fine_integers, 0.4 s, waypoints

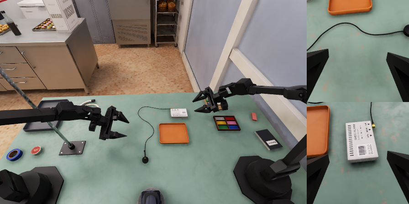R 419 -263 89, 8 74 -67, 100 -10 2, 66. L 286 110 96, 3 -72 -70, -98 11 -15, 66. Head -3 47. Camera -80 -4 668, 68 -3 -73, -5 -100 0
41936,-26343,8944,-18176,-16667,-8302,6600,28629,11020,9637,16283,-19272,8380,6600,-506,8191

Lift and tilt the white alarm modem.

44394,-20805,5734,-17026,-17732,-7903,6600,28629,11001,9656,16291,-19240,8386,6600,-528,8193
